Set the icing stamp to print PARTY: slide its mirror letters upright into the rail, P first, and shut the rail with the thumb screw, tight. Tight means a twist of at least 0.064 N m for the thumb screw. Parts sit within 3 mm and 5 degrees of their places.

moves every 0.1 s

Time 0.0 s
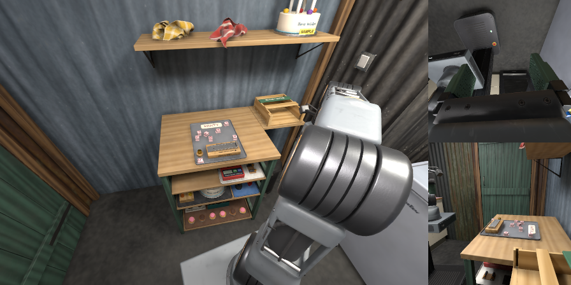C542 R583602350500600499594501535094e536539280

hold
B504500498
B515500494
B529500488
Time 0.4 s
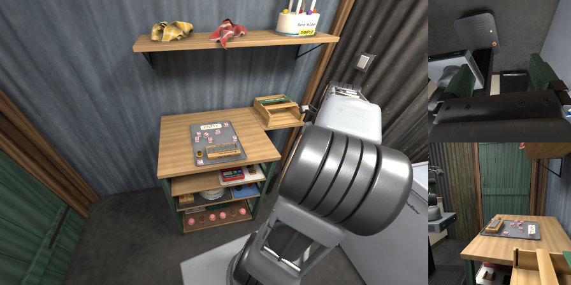C542 R583602350500600499594501535094e536539279

B542499483
B552499479
B557499478
B559499478
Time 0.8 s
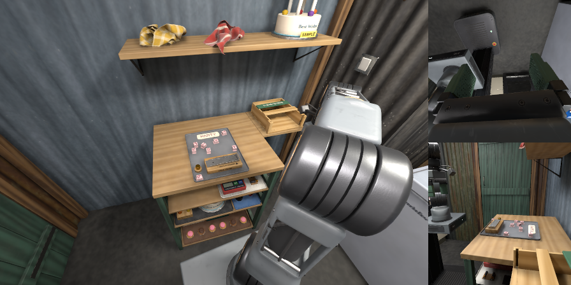C542 R583602350500600499594501535094e537539277

B556499478
B550499481
B540499485
B527500490
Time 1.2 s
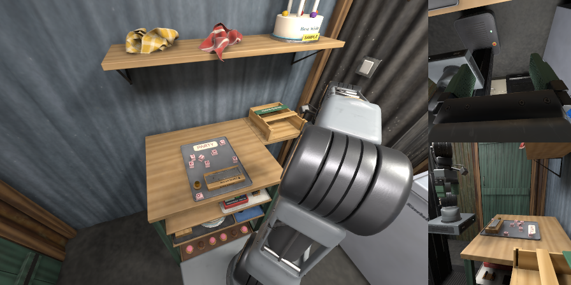C542 R583602349500600499594501535094e537539278

B512500496
hold
hold
hold
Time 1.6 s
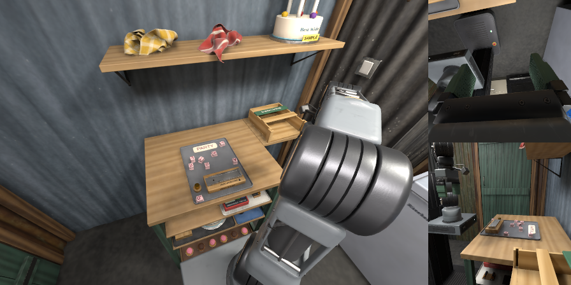C542 R583602350500600499594501535094e536539280

hold
R488505503500500500460
R475511506501500500460
R461518509501501500460
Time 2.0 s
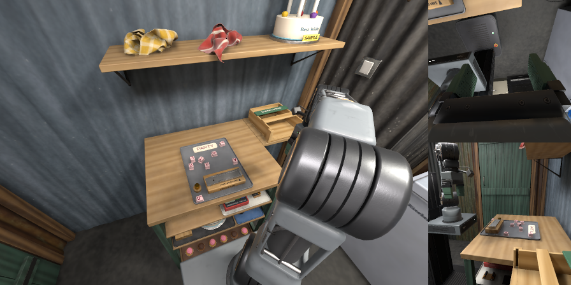C542 R577604351500600500594500535090e535539279

R451522511500501500460
R446524513500500500460
R445525514500500500466
R444525513500501501500
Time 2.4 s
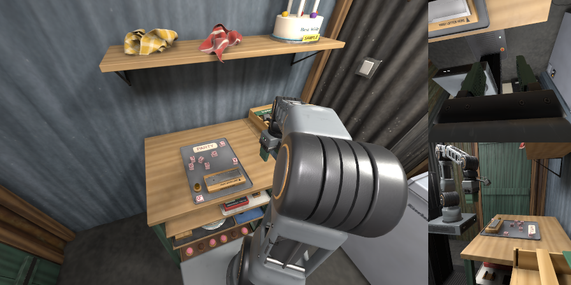C542 R552616357501600500594499534049e533539278

R444525513
R444525511
R443526507
R444526499501501501500
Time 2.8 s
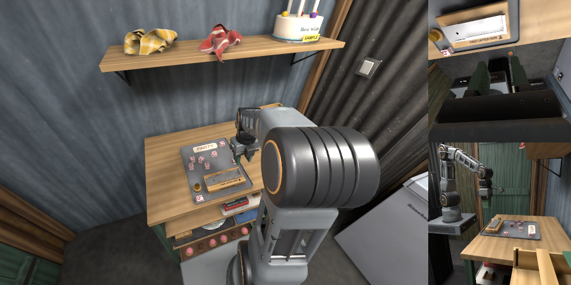C542 R527627360501600500594499533038e531540283

R445526491
R447525481500501501500
R450525472
R454524466
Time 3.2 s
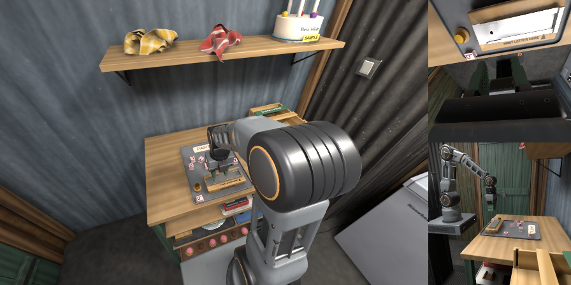C542 R505638351501600500595499532038e528540285

R457523463
R461527467500501501500
R468530474
R478528485
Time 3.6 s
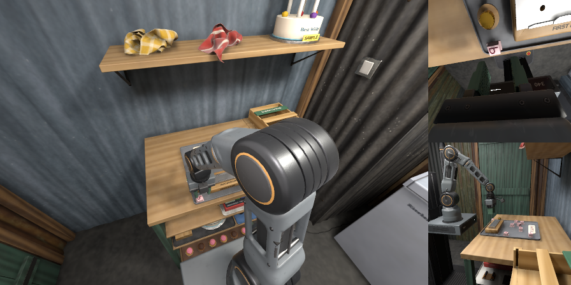C542 R489650338501600501595499531038e523540285

R488523493
R495513498
hold
R500500500
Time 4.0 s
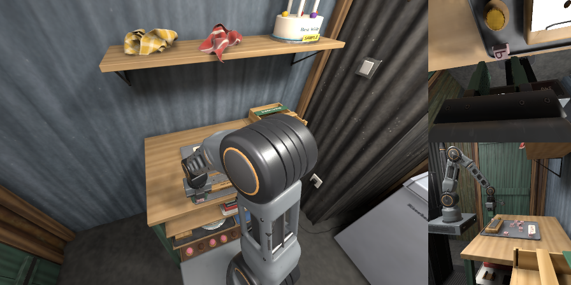C542 R487655337500600500595500531038e520542289

hold
R500502500
R502509500499498500500
R504516501499497500500
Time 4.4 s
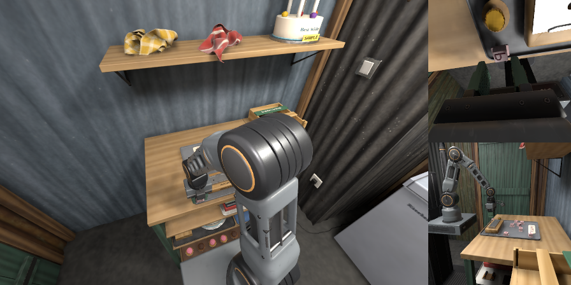C542 R488656337500600500595500533038e519542291

R503518501500498500500
R502516500501499500473
R501510500
R500504500
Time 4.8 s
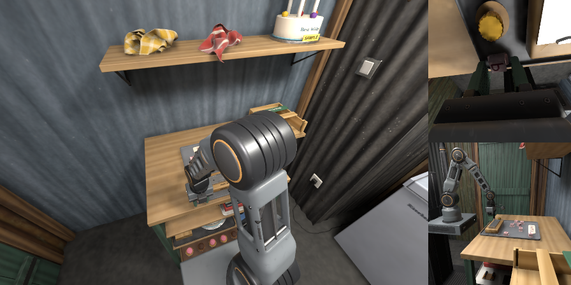C542 R489663337500600500594500535038e516544295

hold
hold
hold
hold
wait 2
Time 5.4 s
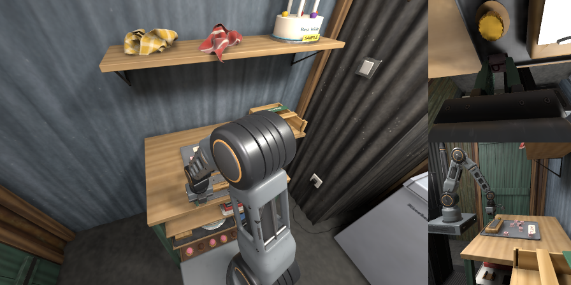C542 R489663337500600500594500534023e516544295

R500486500
R501473501500503500500
R505472502499516500500
R509478505499531500500
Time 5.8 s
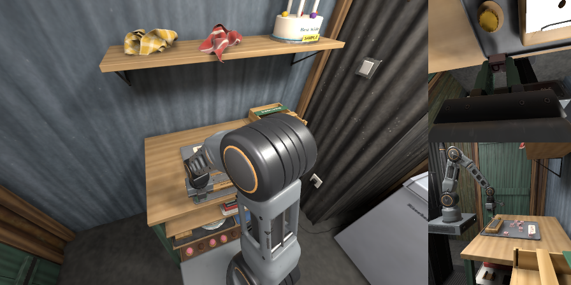C542 R489654338500600500597500524023e520542289

R513487506500542500500
R515495507500548500500
R515499508499551500500
R515499508500552500500
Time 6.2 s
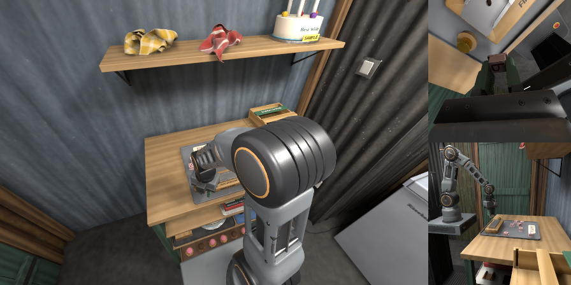C542 R494651340500600500594500465023e523541287

R515498507500550500500
R514498507500546500500
R510499506500536500500
R507499504500525500500
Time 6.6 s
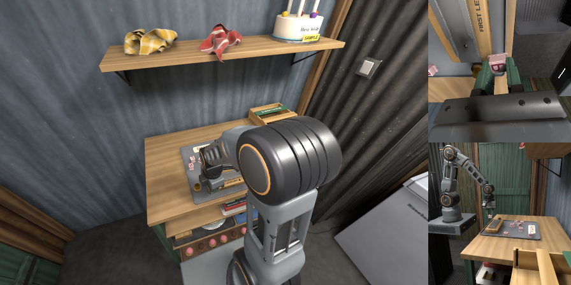C542 R501650343500600500542500409023e525541288

R503500501500512500500
R501500500
R500500500
hold
R499500502500500500500
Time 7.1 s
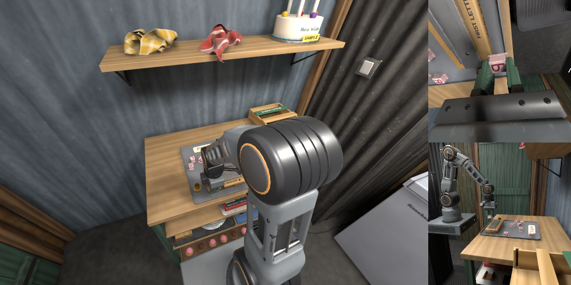C542 R502650344500600500532500405023e525541288

R491501510
R483502520
R479504525
R480506525
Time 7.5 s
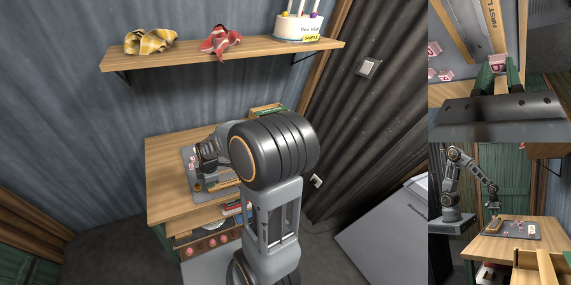C542 R496651351500600500532500405023e521543295

R488509516
R499512507
R508508504
R514502505
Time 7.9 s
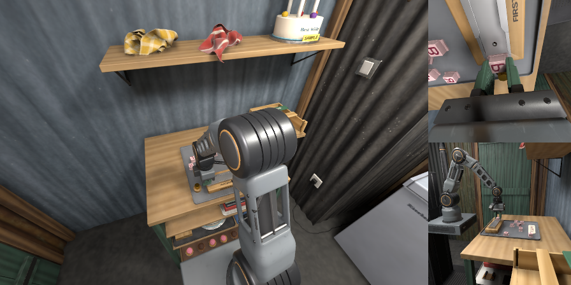C542 R494655356500600500532500405023e519545301

R521501507
R527501509
R531501510
R534501511
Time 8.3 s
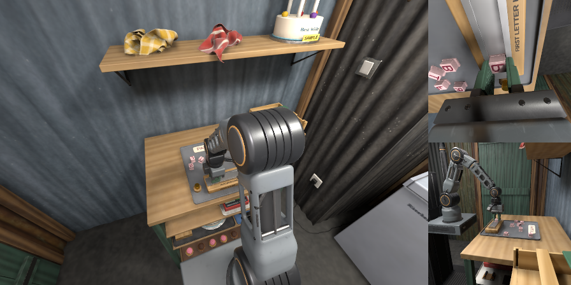C542 R505655360500600500532500405023e522545302

R536501512
R535500512
R532500511
R528500509
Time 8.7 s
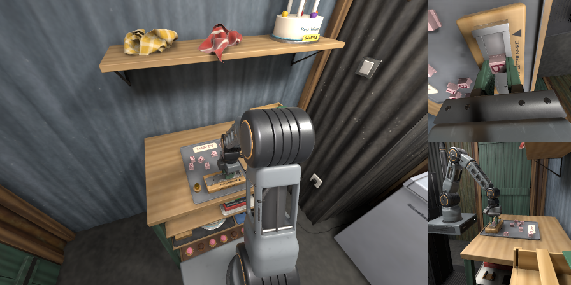C542 R518655364499600500532500405023e527546304

R521500507
R513500505
hold
R501500500
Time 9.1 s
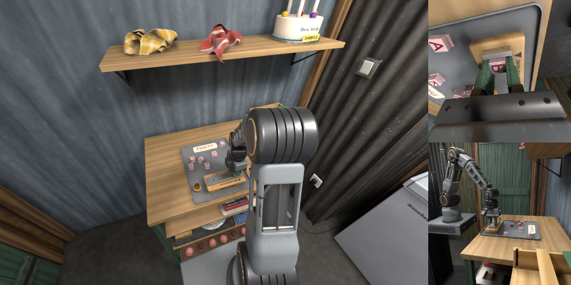C542 R526655367500600500532500405023e529546306

hold
hold
R500500500500500500510
R500500500500500500506
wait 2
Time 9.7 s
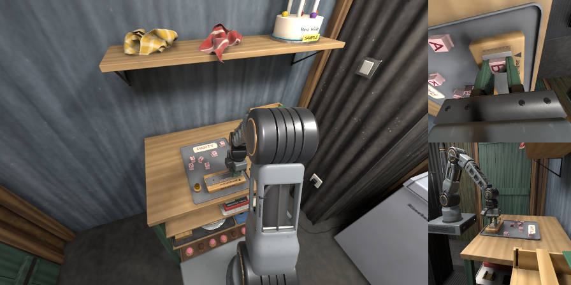C542 R526655367500600500532500405024e529546306

hold
hold
R500494501500500500509
R500484503
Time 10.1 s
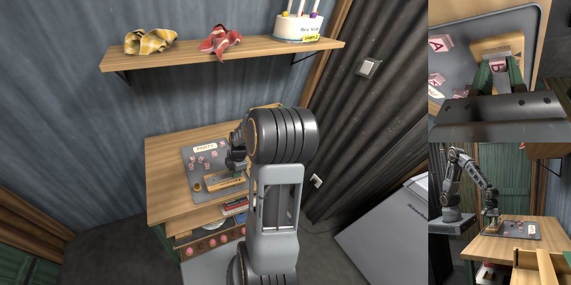C542 R526654367500600500532500405029e529546305

R504482516500501500500
R508491536500503500500
R511501549500505500500
R511506550500505500500
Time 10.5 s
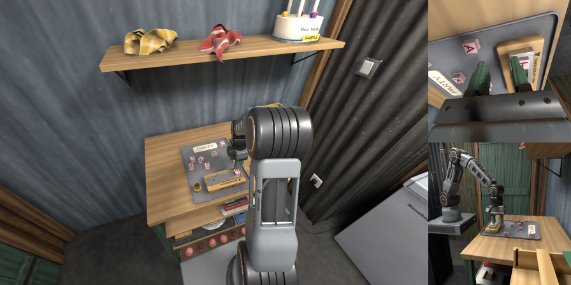C542 R529650380500600500528500404038e530550312

R510509540500504500500
R506514527
R503513514
hold
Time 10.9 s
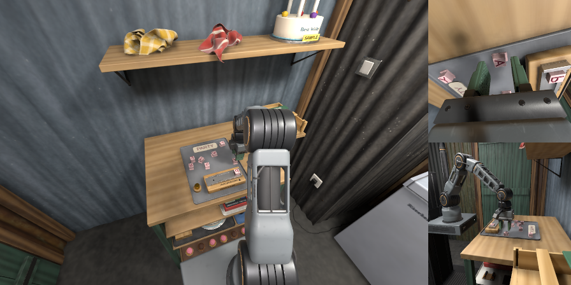C542 R532655393500600499525499403038e532557323

hold
hold
hold
R499509500500501500500
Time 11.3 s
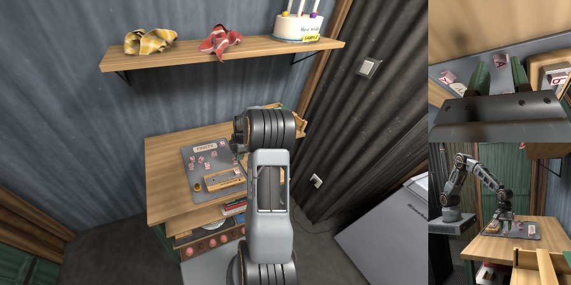C542 R532655393500600500525500403038e532557323

R499517500500502500500
R499518500
R499514500500500500473
R500509500
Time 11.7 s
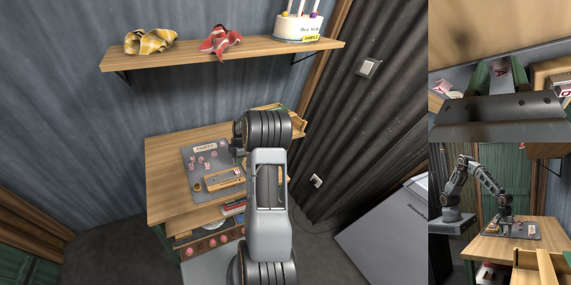C542 R531662393500600500523500403038e531560326

R500504500
hold
hold
hold
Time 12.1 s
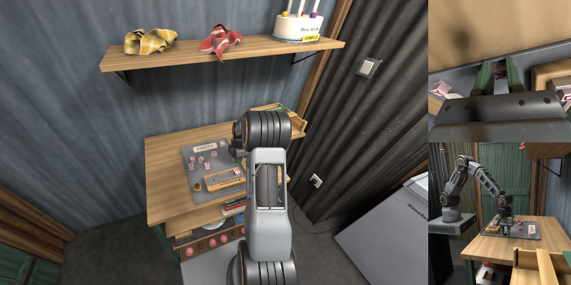C542 R531663393500600500523500403024e531561327

hold
hold
hold
R500485500
R499472499500497500500
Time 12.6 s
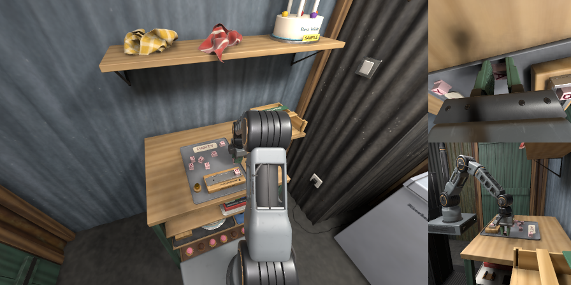C542 R531661393500600500523500403023e531560325

R492471494501483500500
R484480490500466499500
R479489487500455499500
R477496486500450500500
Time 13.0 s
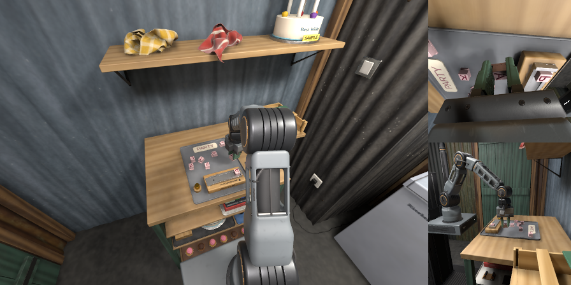C542 R525651390500600500563500423023e529554319

R477499485499449500500
R477499485500449500500
R477500485500448500500
R476499485500448500500
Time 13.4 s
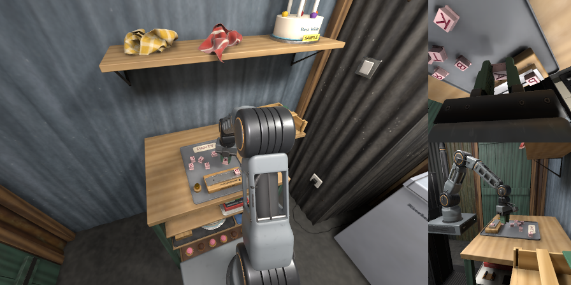C542 R515651383500600500600500490023e525551314

R476499485500448499500
R477499485500448499500
R477499485500448500500
R477500485500449500500
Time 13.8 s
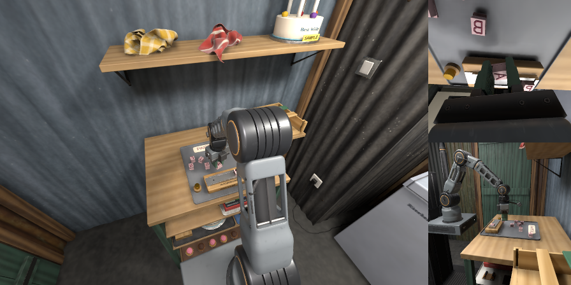C542 R505651376500600500576500564023e522549310

R477499485500449500500
R477499485499448500500
R477499486500449500500
R478499486500452500500
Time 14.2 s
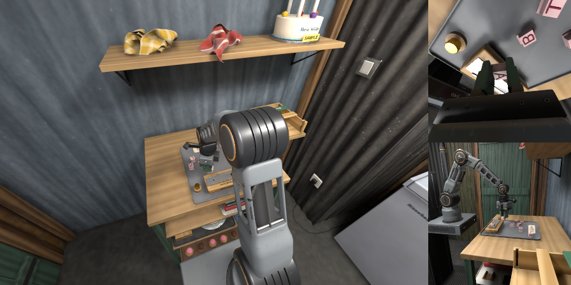C542 R496650370500600500518500598023e518548307

R483499489500463500500
R489500493500475500500
R495500496500487500500
R498500499500496500500
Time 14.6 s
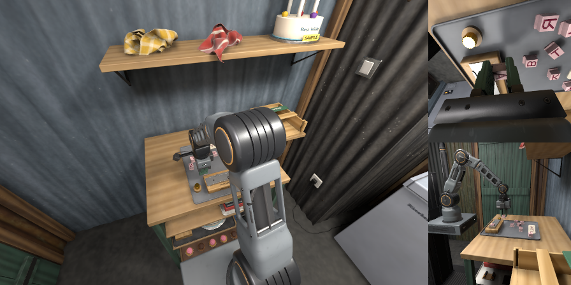C542 R489650366500600500469500595023e517548305

hold
hold
R504501488
R508504476
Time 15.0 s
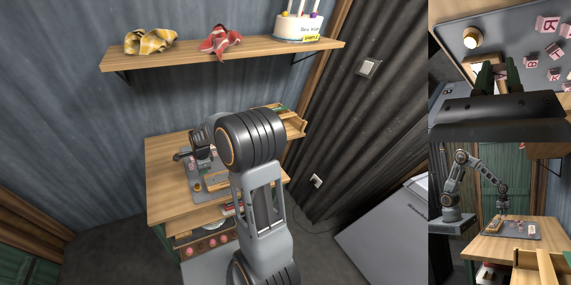C542 R490651364500600500468500595023e517547304

R508507475
R507511482
R507510492
R510507500
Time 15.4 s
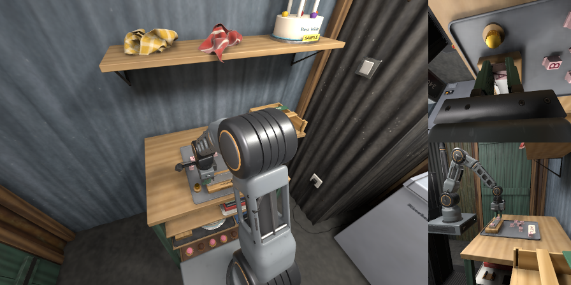C542 R493654356500600500468500595023e519545300

R513504504
R517503506
R524503509
R531502511
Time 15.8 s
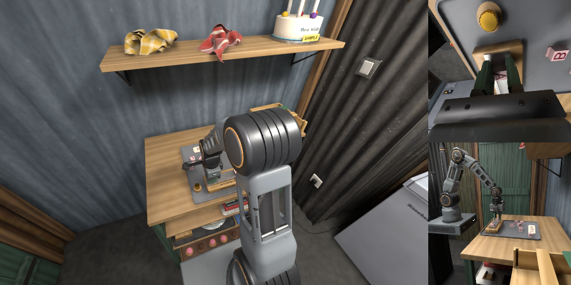C542 R501655359500600500468500595023e521545302

R534502512
R534501511
R531501511
R528501510
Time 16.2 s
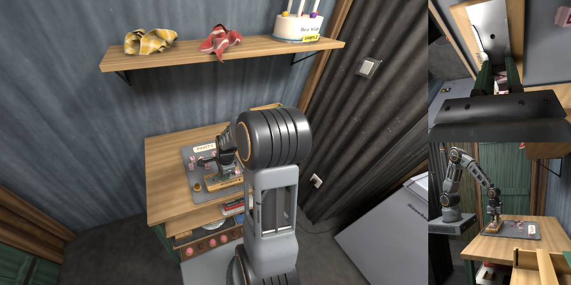C542 R515655363499600500468500595023e526546304

R520500507
R512500504
R505500502
hold
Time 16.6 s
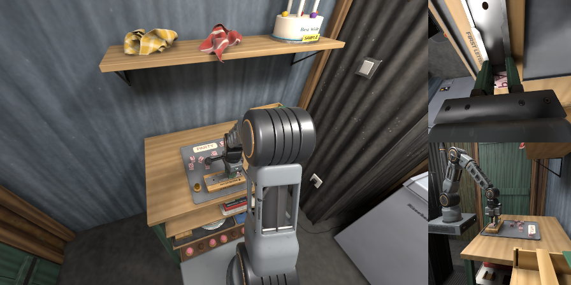C542 R521655365500600500468500595023e528546305

hold
R500500500500500500510
R500500500500500500506
hold
hold
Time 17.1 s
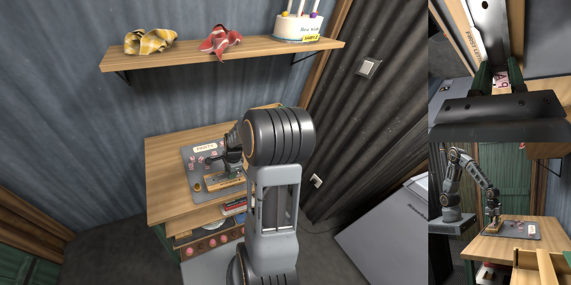C542 R521655365500600500468500595033e528546305

R499498501500500500505
R496488502
R488480505500501500500
R469486512500503500500
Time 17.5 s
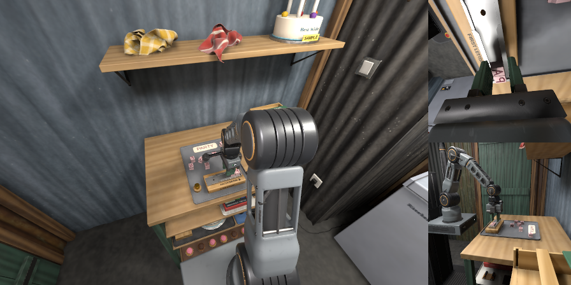C542 R518651367500600500468500595029e527545303

R450496521500505500500
R441501525500505500500
R439502525500505500500
R441503524500505501500
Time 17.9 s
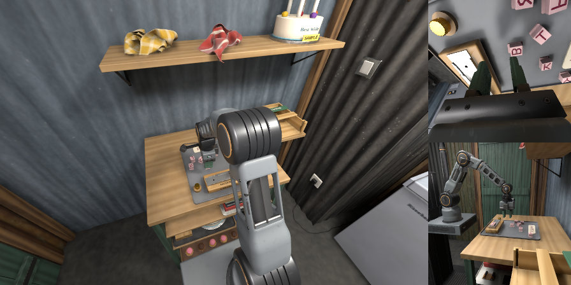C542 R491650378501600500476500597035e518550311

R445506523500505501500
R460511517
R476516510
R490511504500501501500
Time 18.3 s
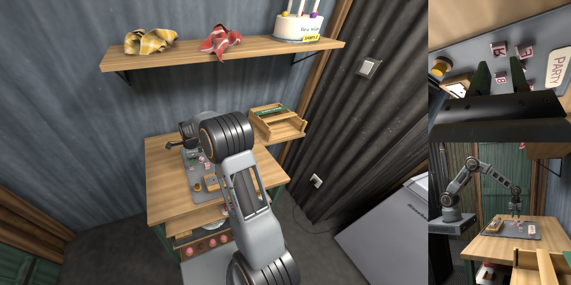C542 R476655384500600500480500598035e508559319

R497504501
hold
hold
R501508501
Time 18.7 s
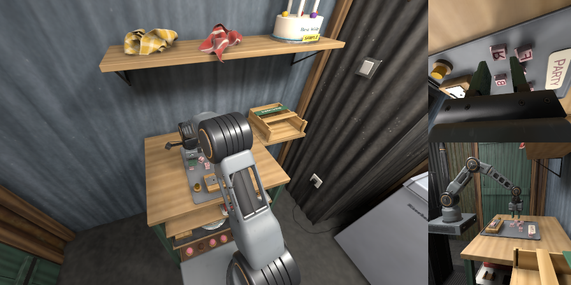C542 R476655384500600500480500598035e508559320

R501516501
R500519501500499500500
R500515500500499500476
R500509500
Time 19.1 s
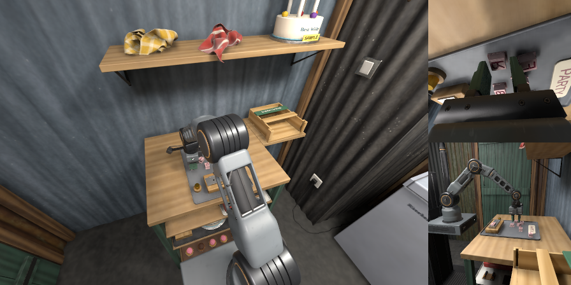C542 R476663384500600500480500598034e507562323

R500504500
hold
hold
hold
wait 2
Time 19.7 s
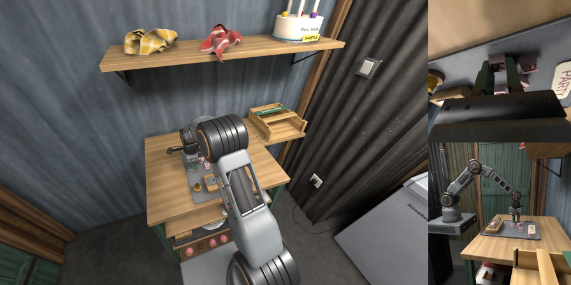C542 R476663384500600500480500598023e506563323

R500485499
R501472499500503500500
R504472496500519500500
R507480494500536500500
